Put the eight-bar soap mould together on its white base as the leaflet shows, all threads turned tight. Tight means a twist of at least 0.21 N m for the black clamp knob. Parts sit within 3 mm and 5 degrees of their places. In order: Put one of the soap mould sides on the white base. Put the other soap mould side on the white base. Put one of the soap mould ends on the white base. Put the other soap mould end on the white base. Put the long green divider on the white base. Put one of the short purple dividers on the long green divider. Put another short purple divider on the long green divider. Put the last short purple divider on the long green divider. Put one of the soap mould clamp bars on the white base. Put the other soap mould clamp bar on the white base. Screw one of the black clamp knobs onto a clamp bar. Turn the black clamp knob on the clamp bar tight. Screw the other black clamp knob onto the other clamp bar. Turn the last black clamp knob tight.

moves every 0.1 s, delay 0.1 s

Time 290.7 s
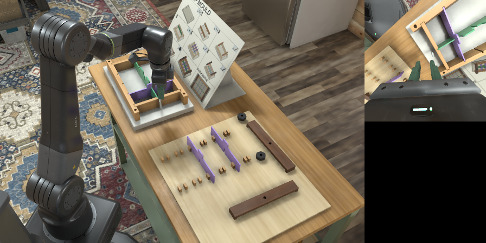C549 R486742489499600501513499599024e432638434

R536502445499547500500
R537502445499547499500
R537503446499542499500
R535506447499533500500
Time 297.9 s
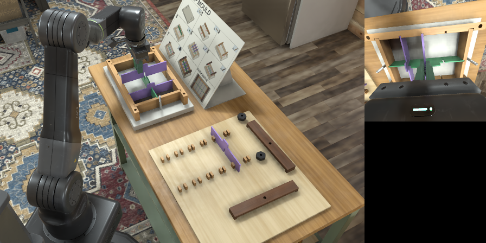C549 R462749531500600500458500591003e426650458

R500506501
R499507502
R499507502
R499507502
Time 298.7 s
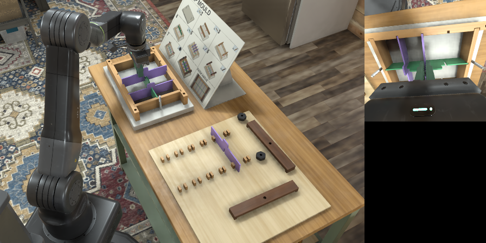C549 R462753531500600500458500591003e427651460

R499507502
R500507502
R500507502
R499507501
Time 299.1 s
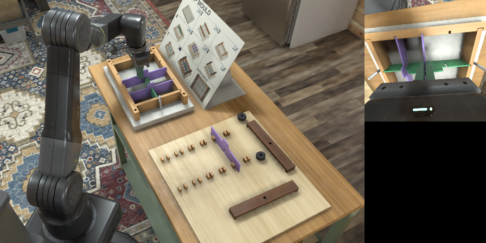C549 R462756531500600500458500591003e427652461

R499507501
R499507501
R500507501
R500507502
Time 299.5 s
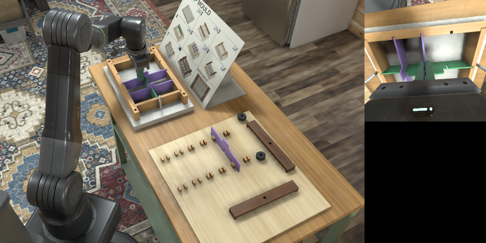C549 R462758531500600500458500591003e427653462

R500506502
hold
R499503501500500500500
hold
hold
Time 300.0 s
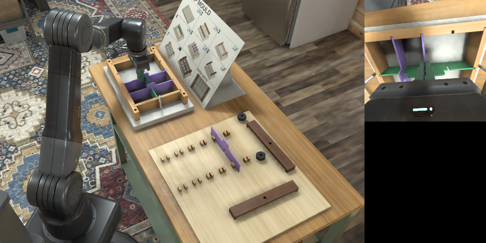C549 R462759531500600500458500591003e427653462

R499503501499500500513
hold
R499503501500500500500
hold
hold
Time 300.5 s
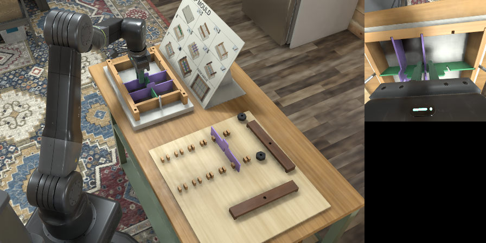C549 R462760531500600500458500591016e427654462

hold
R500495502
R500485502
R504473497500501500508
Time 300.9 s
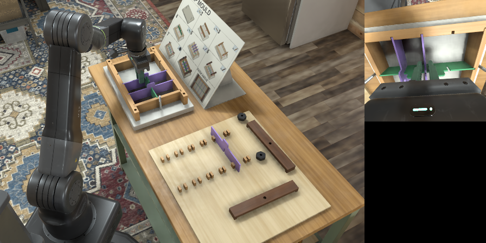C549 R462758531500600500458500591016e427653461

R511464489
R522467478499506500500
R534479467499513500500
R542492460500521500500
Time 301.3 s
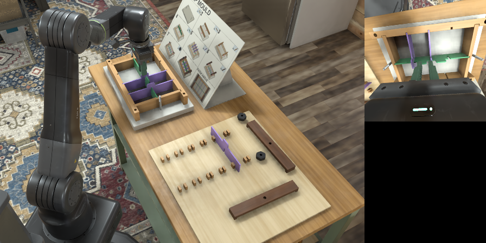C549 R469744523500600500464500593022e430646451

R544498457500528500500
R544501457499533500500
R544502457499535500500
R544502457499536499500
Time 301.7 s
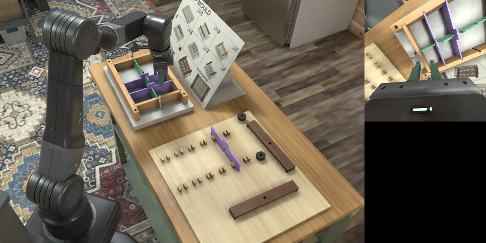C549 R488742504499600500507500600024e437643442

R544501456499536499500
R544501457499535499500
R545501457500535499500
R545502457500534499500
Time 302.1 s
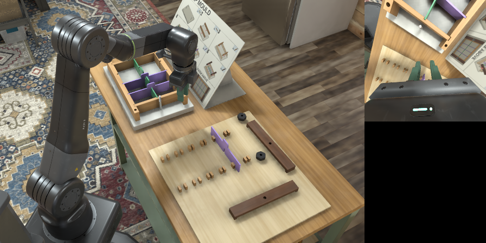C549 R508742485500600500557500582024e444642434

R544501456499532500500
R543504458499526500500
R542509460499517499500
R535515467499510499500
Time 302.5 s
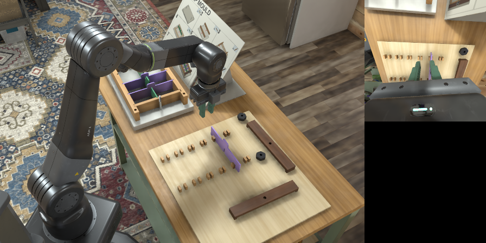C549 R527743465499600500586500550024e454644429

R523520477
R512520488
R505516496
R501510500
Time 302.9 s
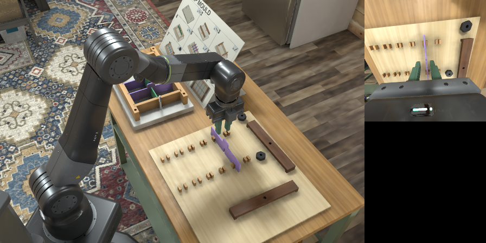C549 R536751456500600500589500545024e461647429

hold
R499501501500500500500
R499501501
hold
hold
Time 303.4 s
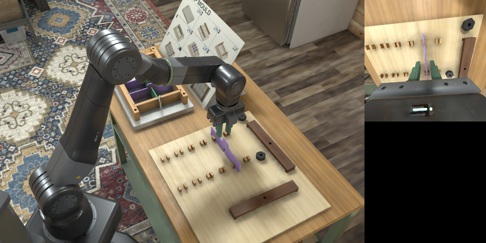C549 R536752456500600500589500545024e461647429

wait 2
R499508501
R499515501
R500523501
R500527501
R499522501
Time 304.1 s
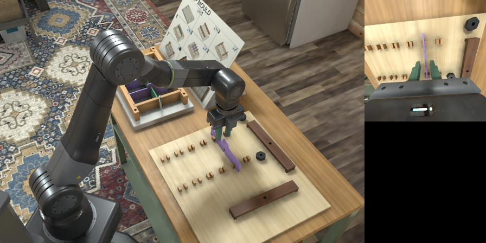C549 R536759456500600500589501545024e464650431

R499514501
hold
hold
R499501501500500500476
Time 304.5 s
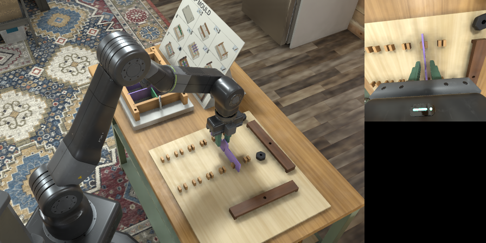C549 R536764456500600500589500545024e466651432

hold
hold
hold
hold
hold
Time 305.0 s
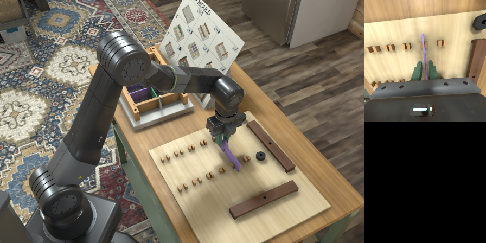C549 R536764456500600500589500545004e466651432

hold
hold
R499489502
R499474502
R497457503
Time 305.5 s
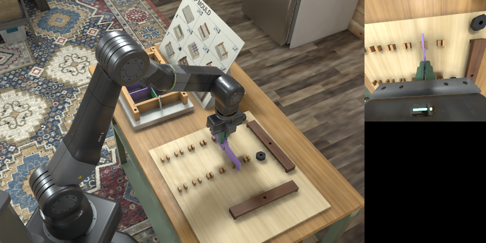C549 R536758456500600500589500545003e463649431

R494448507500498500500
R482450521500493500500
R469461535500488500500
R460478545499481500500
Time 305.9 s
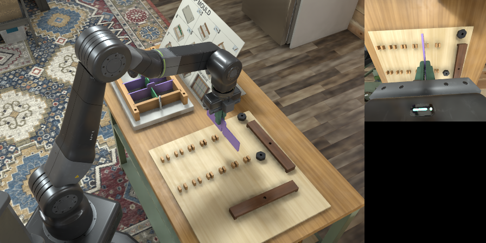C549 R529738464500600500584500554003e452642428

R456492549500475500500
R454500551500472501500
R453502551500470501500
R454502551500468500500
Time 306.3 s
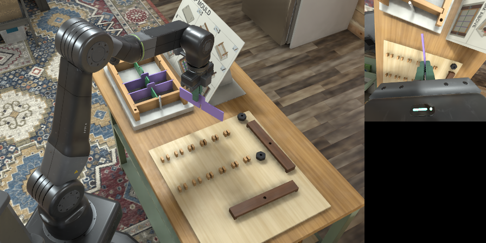C549 R510735485500600499556500583003e443641434

R454502551500468500500
R454502551500469501500
R454502551501469501500
R454501551501468501500
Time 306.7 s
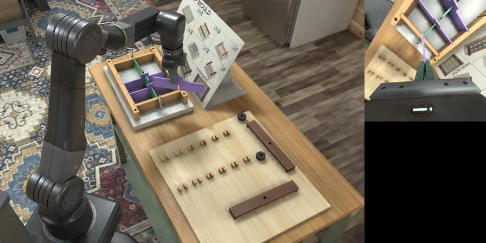C549 R490735507500600500511500599003e435643442

R454502551500469500500
R454502552500472500500
R454503551500475501500
R455505550500481501500
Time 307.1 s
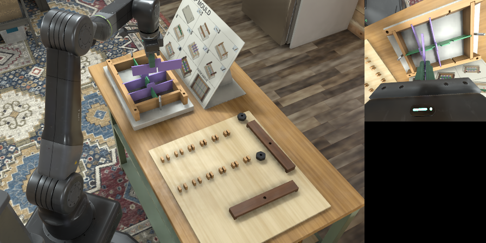C549 R470735529500600499468501595003e429648454

R458509547501488500500
R468518535501494500500
R481525521
R492523511
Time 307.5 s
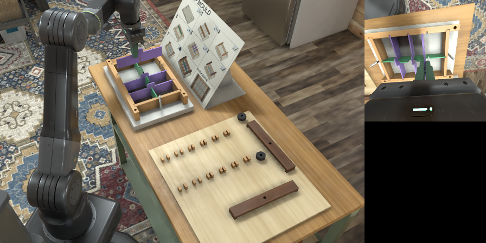C549 R456742544500600500457500590003e424655465

R497516504
R499508501
hold
hold
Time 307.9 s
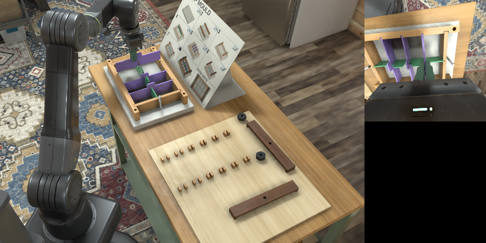C549 R455746545500600500458500591003e424656466

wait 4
R500503502
R500504502
R500505502
R499506501
R499507501
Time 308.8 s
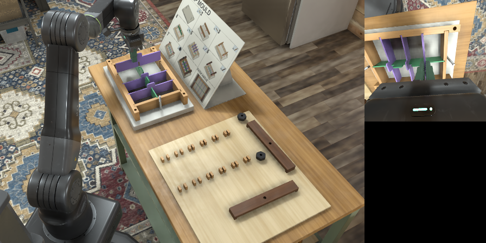C549 R455747545500600500458500591003e424657467

R499507502
R500507502
R500507501
R500507501
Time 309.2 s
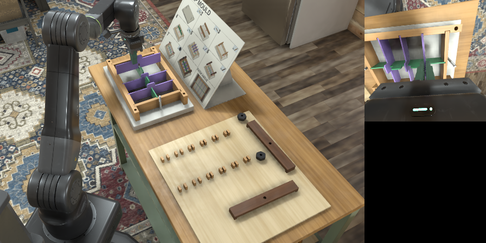C549 R455749545500600500458500591003e424657467

R499507501
R499507502
R499507502
R500507501
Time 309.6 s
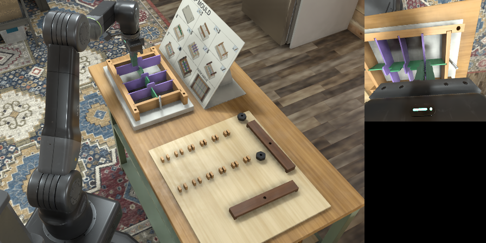C549 R455752545500600500458500591003e424658468

R500507501
R500507501
R499507501
R499507501
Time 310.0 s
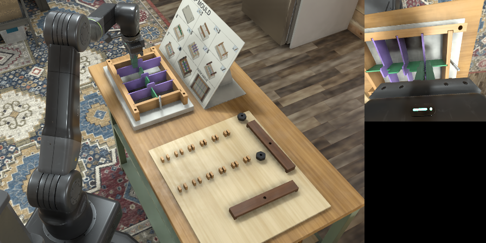C549 R455754545500600500458500591003e424658469

R499507502
R500507502
R500507502
R500507501
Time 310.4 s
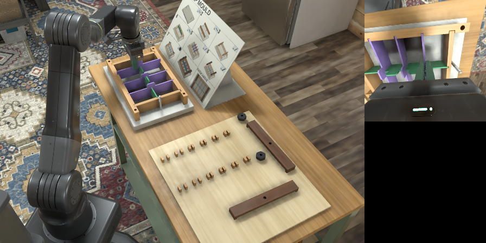C549 R455756545500600500458500591003e424659470

R499507501
R499507501
R499507502
R500506502
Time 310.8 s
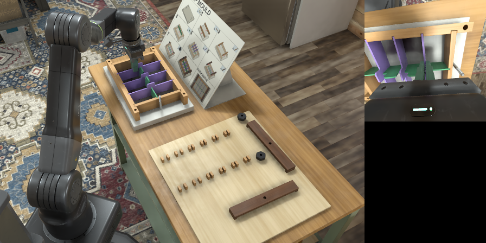C549 R455759545500600500458500591003e425660470

hold
hold
R499502501
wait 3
R500502502500500500513
hold
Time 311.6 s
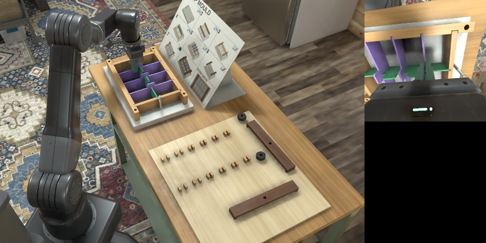C549 R455759545500600500458500591003e425660470

hold
hold
R499497501
R499486501499500500500
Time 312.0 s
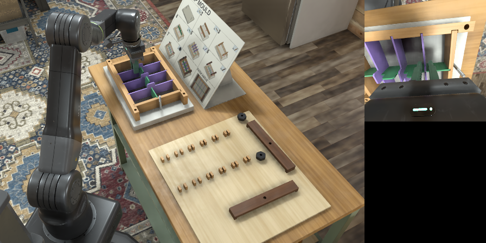C549 R455759545500600500458500591016e425660470

R503474497499500500538
R511465487
R521466474
R531478461
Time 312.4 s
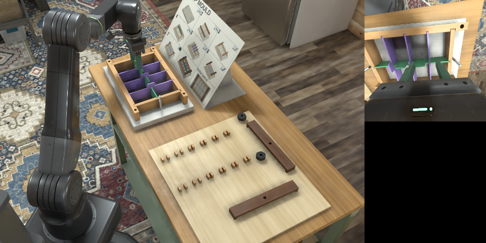C549 R460745539500600500458500591054e426653462

R538492453
R541499450
R541501449
R540501449
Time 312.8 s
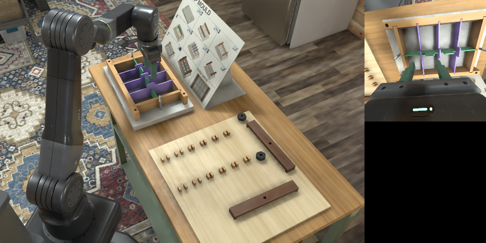C549 R478742517499600500458500591054e432645449

R541501449
R541501449
R541501449
R541502449
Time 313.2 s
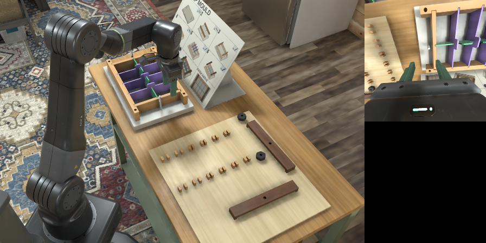C549 R496742494499600500458500591054e438641437

R541502449
R541501449
R541501450500500499500
R541501450
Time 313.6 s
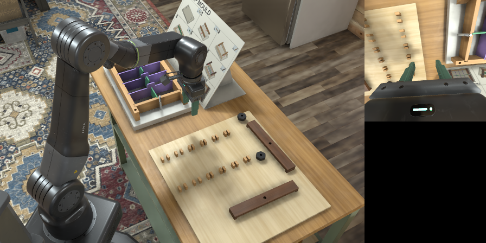C549 R513742471499600500458499591054e445640429

R541501449
R542501449
R542501449
R542501449
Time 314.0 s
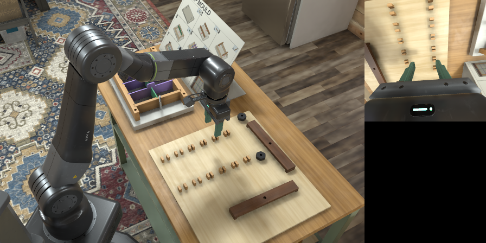C549 R532742448500600501458499591054e453641422

R541501449
R541501449
R541502449
R541504449
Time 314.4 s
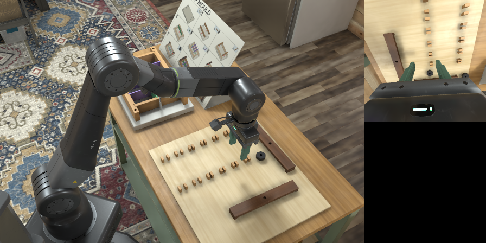C549 R550742425500600501458499591054e465645415

R539511452
R534525458
R526537468
R515540483
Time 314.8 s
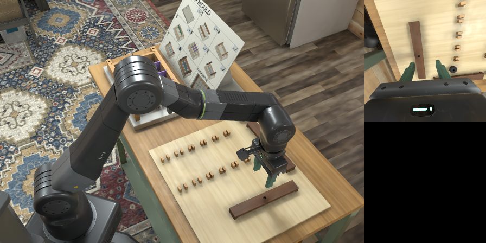C549 R564752406499600500458499591054e479654409

R506534495
R500523500
R499513501
R499506501
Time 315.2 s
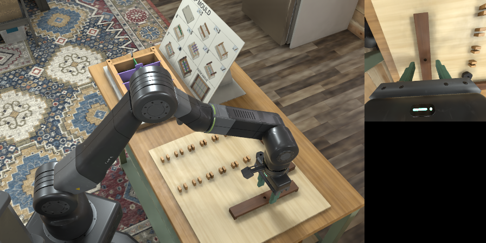C549 R566762404500600500458500591054e484658409

hold
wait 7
R499500502
hold
hold
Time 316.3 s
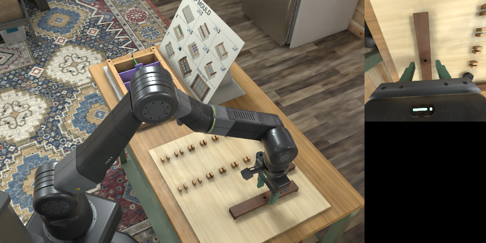C549 R566762404500600500458500591054e484658409

hold
R499507501
R498514501
R498516502
R499514502
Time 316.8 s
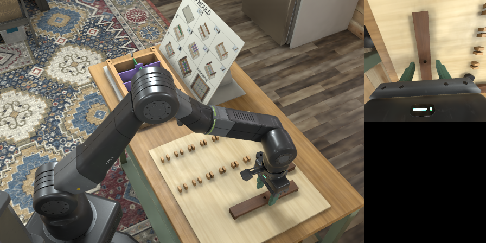C549 R566766404500600500458500591054e485659409

R500510501
R499506501
R499503501
hold
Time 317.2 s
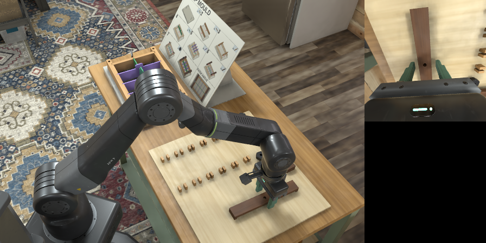C549 R566769404500600500458500591054e486660410

R499501501500500500460
R499501501500500500460
R499501501500500500460
R499501501500500500460
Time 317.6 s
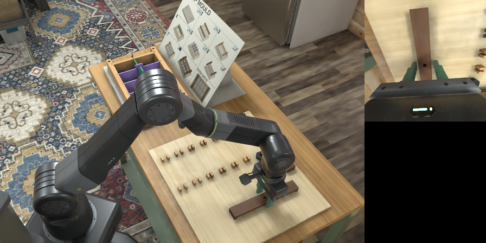C549 R566769404500600500458500591034e487660410

R499501501500500500490
R499501501500500500490
R500501501500500500490
hold
hold
R499501502
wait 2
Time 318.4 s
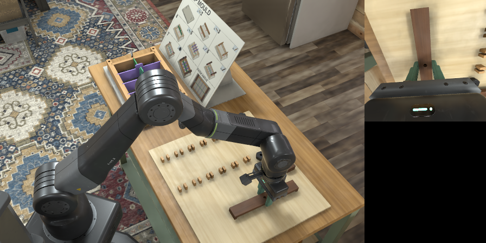C549 R566769404500600500458500591034e487660410

R499501501
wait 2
R499488501
R499474502
R496456505
